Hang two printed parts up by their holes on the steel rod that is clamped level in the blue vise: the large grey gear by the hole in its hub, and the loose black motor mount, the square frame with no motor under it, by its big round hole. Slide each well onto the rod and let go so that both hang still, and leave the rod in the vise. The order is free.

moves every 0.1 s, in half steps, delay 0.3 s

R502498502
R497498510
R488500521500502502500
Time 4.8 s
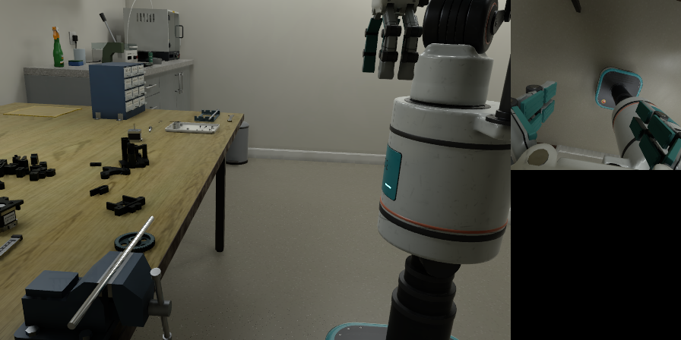C517 R552514420500600500507500600120e613385494

R474502540
R460506563502504502496
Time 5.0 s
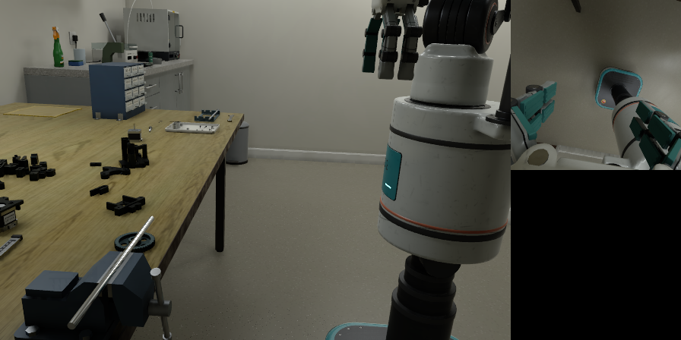C517 R552514420500600500507500600120e613385494

R444510583504506504500
R431516594505508507496
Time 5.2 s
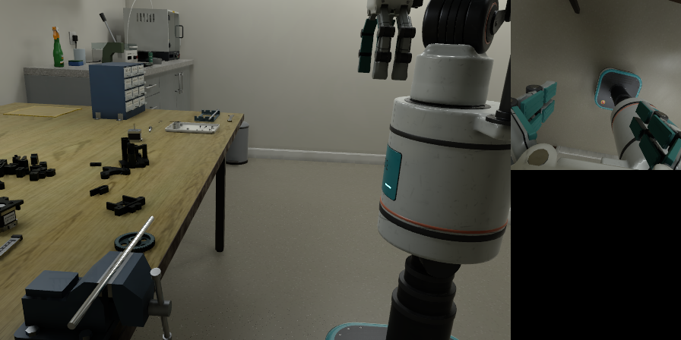C517 R549514424499600500508500600120e614385494

R425524597505510509500
R423532595507512511495
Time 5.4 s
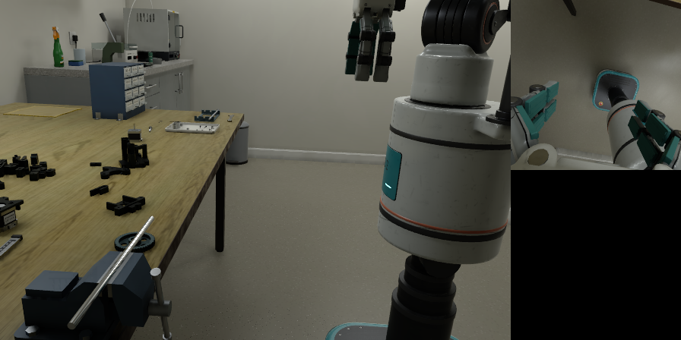C517 R543516433499600501510499599116e614385495

R424544581507514513500
R426560565507516515496
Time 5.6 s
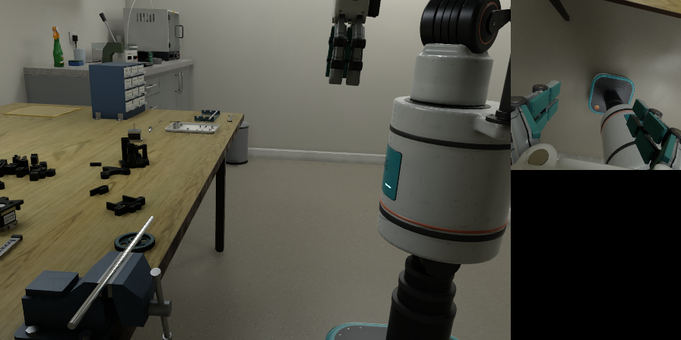C517 R534518443496600502514498599112e612385493

R424572539509518515500
R421578511509518515496
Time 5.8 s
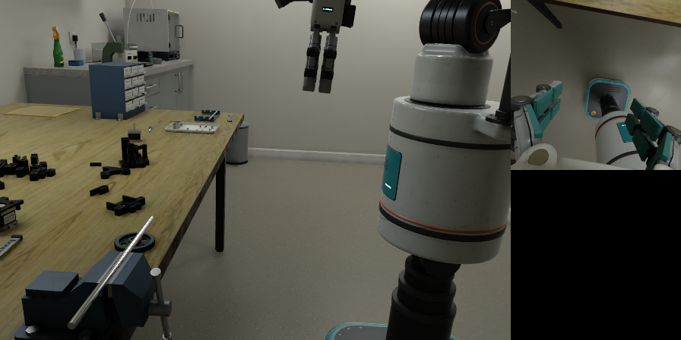C517 R526523453493600504519497598107e606385490

R413572482507516515500
R407562463507514513497
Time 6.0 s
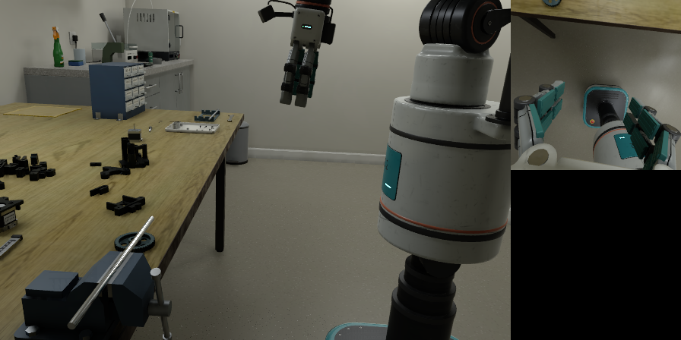C517 R518532457488599507526496597103e594387485

R402552455505514513500
R398546448503512512497
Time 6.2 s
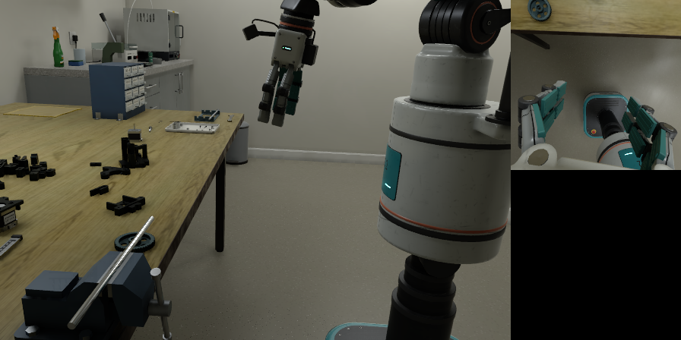C517 R508540456483598511532495595099e580392478

R397540444503512510500
R397538442503512510497
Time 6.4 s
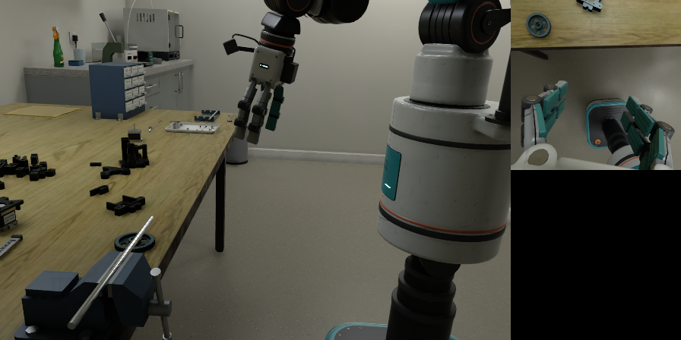C517 R497546451480597514537495593096e568398472

R399542442501510512500
R401546443501510512496
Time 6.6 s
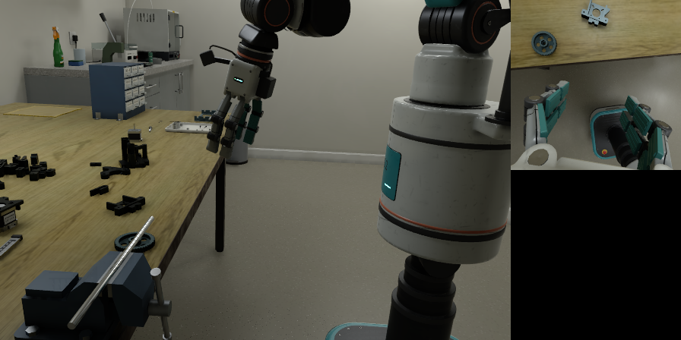C517 R485551444477596516542495591092e560404466

R405554445501510512500
R411564447501510512500
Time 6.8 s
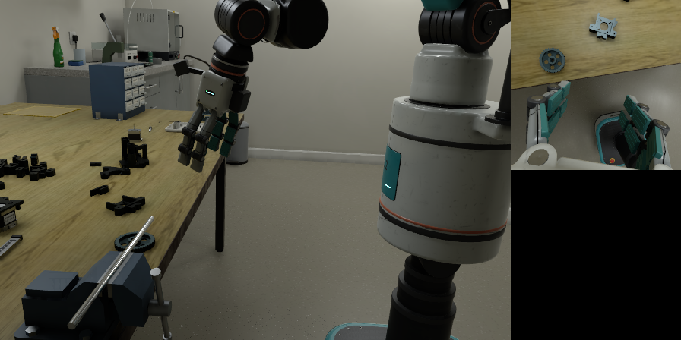C517 R474557438474595518546495589089e552411461

R422566455501510512500
R437564464501508510497
